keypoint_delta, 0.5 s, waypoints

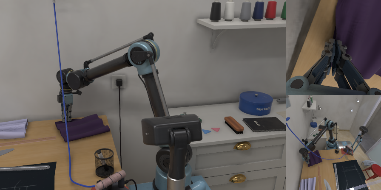R -427 801 1624, -6 100 -4, 49 0 -87, 2. Camera 1636, 0 37 93, 100 -1 0

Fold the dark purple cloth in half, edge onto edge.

R500500500481500534519500466
